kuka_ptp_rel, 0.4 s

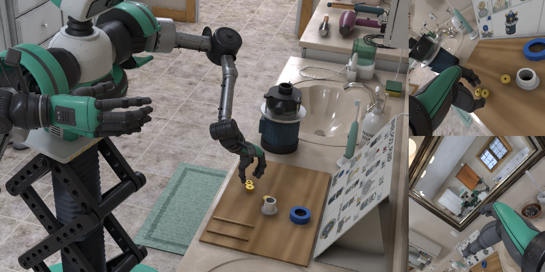R joints 20 51 40 117 -80 67 -111, 426 -334 585, 31 95 -4, 95 -31 6, 96, tips 15 -12 123, 21 106 124, 4 106 125, -13 107 122, -28 104 102. L joints 80 50 -104 111 44 -97 136, 440 252 65, 0 1 -100, -38 -92 -1, 37, tips 15 -21 124, 24 -73 125, 6 -73 125, -10 -40 66, -21 -39 59. Torso joints 284. Base. Camera 1015 -1106 1077, -41 75 -51, 87 50 4

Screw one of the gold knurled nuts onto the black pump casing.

R: PTP_REL {A1 0.02, A2 0.03, A3 -0.05, A4 0.03, A5 -0.03, A6 -0.04, A7 0.04}
L: PTP_REL {A1 -1.22, A2 -0.51, A3 -0.29, A4 -1.23, A5 -1.17, A6 1.35, A7 0.60}
L: GRIP(36.6)
